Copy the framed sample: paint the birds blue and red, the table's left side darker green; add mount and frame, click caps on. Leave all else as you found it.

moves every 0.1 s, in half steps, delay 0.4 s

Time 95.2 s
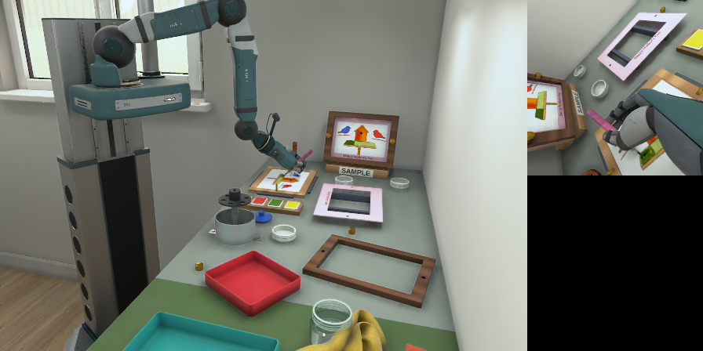C520 R532610597558535573546560435010t515534624i524558625m506559625e475489575

R494500503
R496498500
R497498498
hold
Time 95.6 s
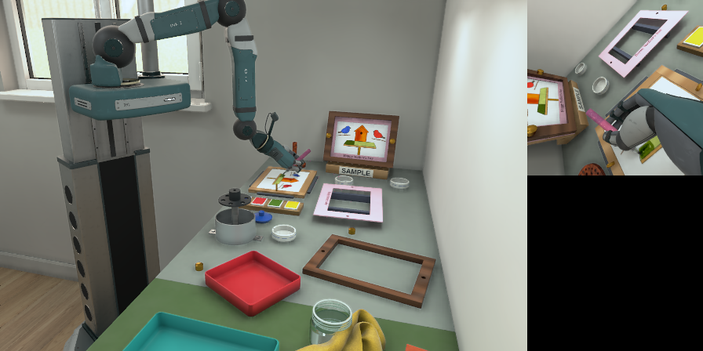C520 R530610599557535574547560435010t515534624i524558625m506559625e475489576

hold
hold
R500500488500502500500
R499500478500504500500
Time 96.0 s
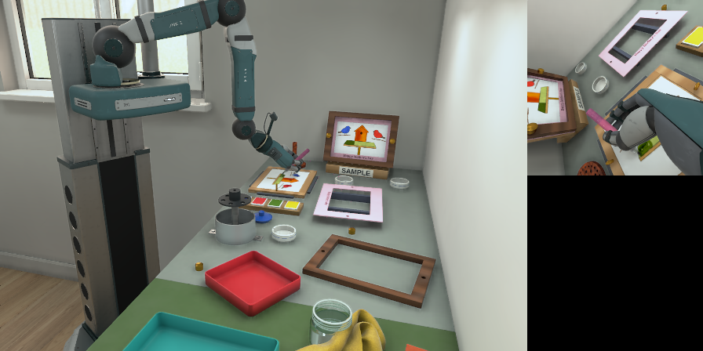C520 R529610599557536574547560435010t515534624i524558625m506559625e475489576

R500500477500504500500
R500500481500504500500
R499500483
R497500485500502500500
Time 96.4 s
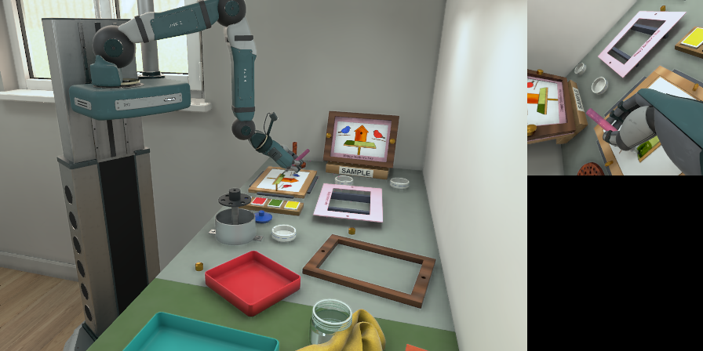C520 R529610597557536574547560435010t515534624i524558625m506559625e475489576

R499500486500502500500
R500500488500502500500
R498500492
R496500495
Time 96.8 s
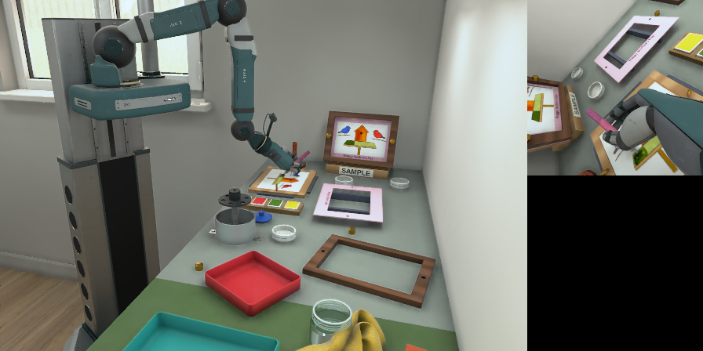C520 R529610593559536572545560434010t515534624i524558625m506559625e475489574

R497500501
R497500505
R500500504
hold
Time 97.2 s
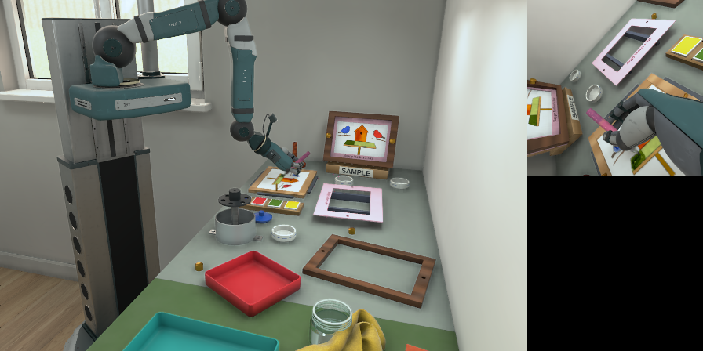C520 R529610591560536572544560433010t515534624i524558625m506559625e475489573

R503500495
R503500490500502500500
R503500490
R505498491501502498500
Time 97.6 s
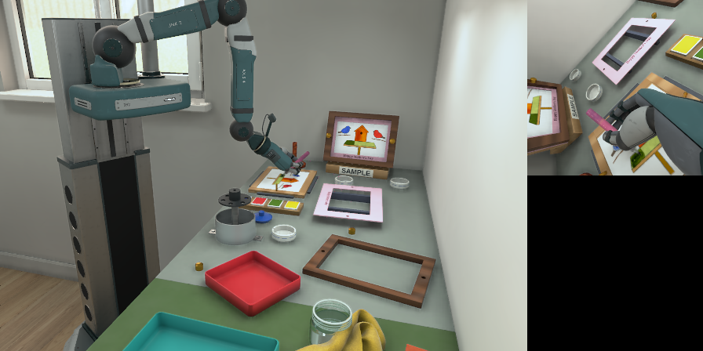C520 R529610592560536572544560433010t515534624i524558625m506559625e475489573

R506498494
R505500499500500500500
R504500505
R503500511500498500500
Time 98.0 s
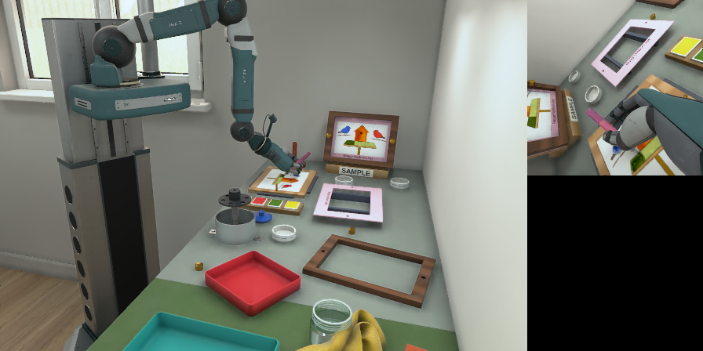C520 R529610590561536571544560433010t515534624i524558625m506559625e476489572

R504500514
R504500514500498500500
R504500514500498500500
R504498514500496500500
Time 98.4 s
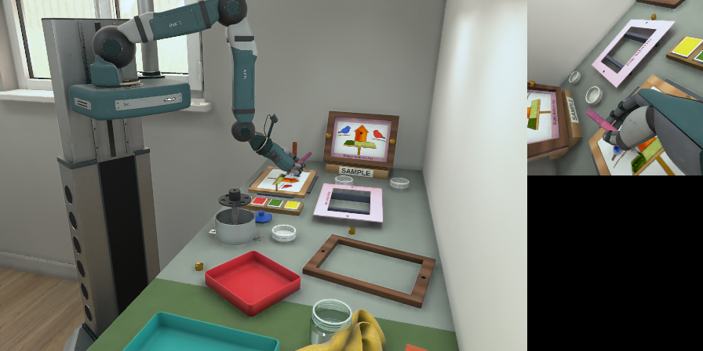C520 R530610591561535571544560433010t515534624i524558625m506559625e476489572

R504498514
R505498515
R505500512500498500500
R501500510
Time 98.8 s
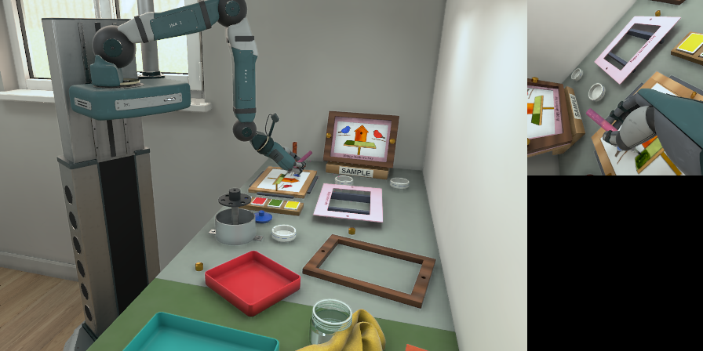C520 R531610594559535572545560434010t515534624i524558625m506559625e475489573

R498500508500498500500
R493500508500498500500
R490500508500498500500
R490500508500498500500
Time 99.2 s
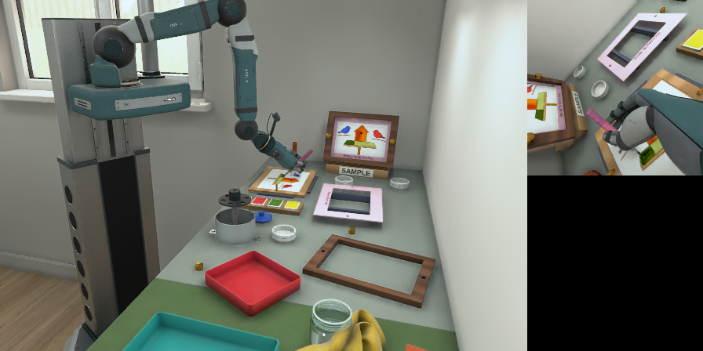C520 R532610596558535573546560434010t515534624i524558625m506559625e475489575

R494500506
R498500503
hold
hold
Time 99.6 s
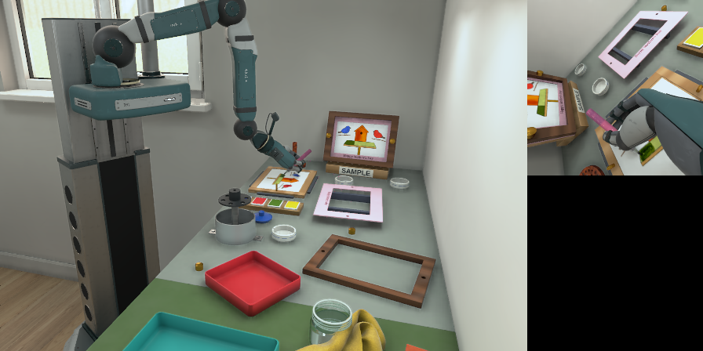C520 R531610598557535574547560435010t515534624i524558625m506559625e475489576

R499482497
R500468488
R497468461499506497500
R497478431500512496500
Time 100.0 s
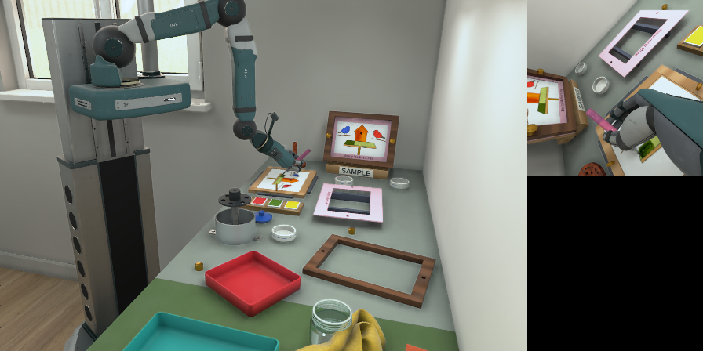C520 R530610599557535574547560435010t515534624i524558625m506559625e475489576

R495484406500518493500
R494486392500522493500
R494488385500524493500
R492488384500524493500
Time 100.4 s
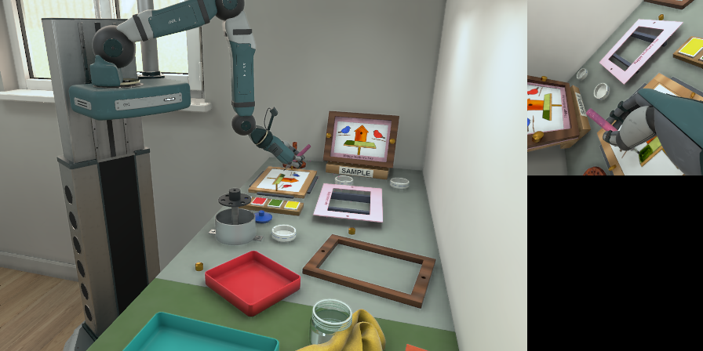C520 R530605595558535573547559434010t515534624i524558625m506559625e474485574

R492488384498524492500
R492488384498524492500
R492490384497524494500
R492490384497524494500
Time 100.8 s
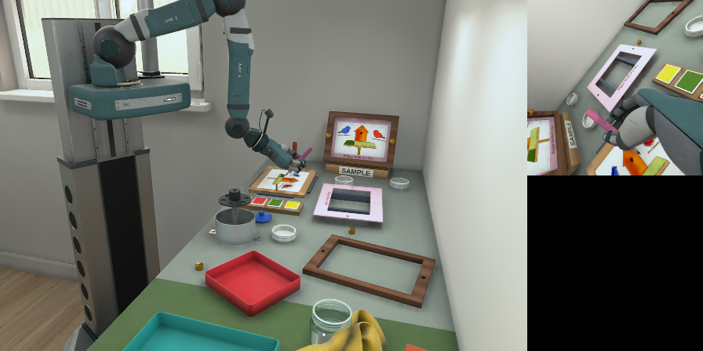C520 R529602571571532562538557427010t515534624i524558625m506559625e475483562

R493488382497524494500
R492488384495524492500
R492488384495524492500
R490488383497524494500
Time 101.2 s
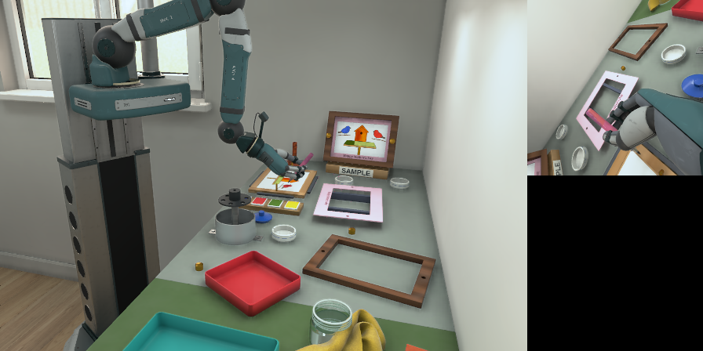C520 R528600548582529549528554421010t515534624i524558625m506559625e475483548

R490488383497524494500
R492488384495522492500
R492488384494522494500
R492488384494522494500
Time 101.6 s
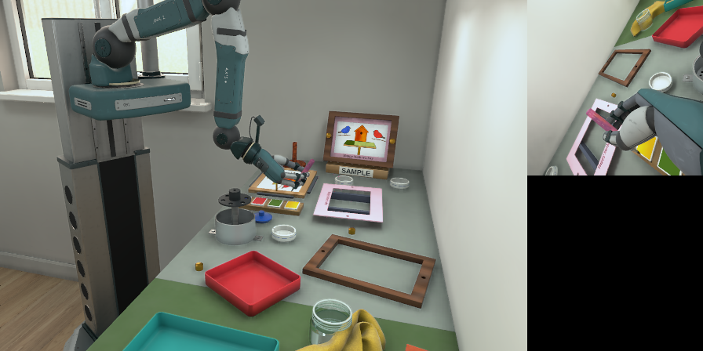C520 R527597524590526534517550415010t515534624i524558625m506559625e473483534

R492486384494520494500
R491488385494520494500
R493488387494518494500
R493488387493518496500
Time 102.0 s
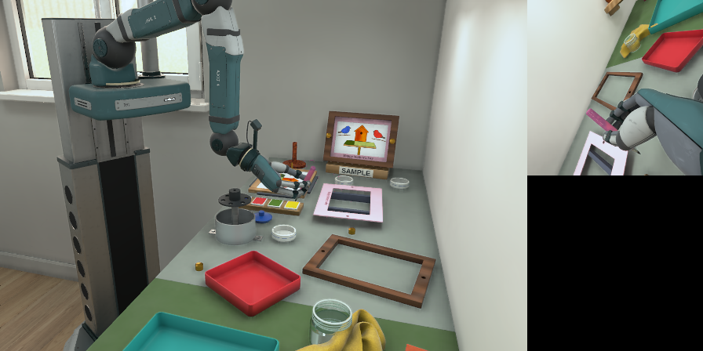C520 R526595500596523518506547412010t515534624i524558625m506559625e469484522

R494488388493516496500
R494488388493516496500
R494488388493516496500
R494488388493516496500
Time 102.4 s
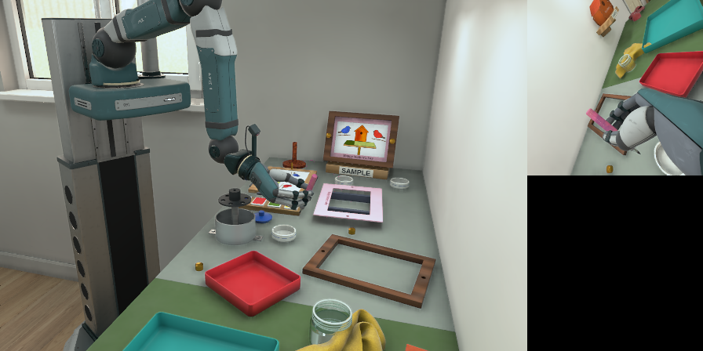C520 R525592480598520506497544410010t515534624i524558625m506559625e463485511

R493488389493514496500
R493490389493514496500
R496488389493514496500
R496490389493512496500
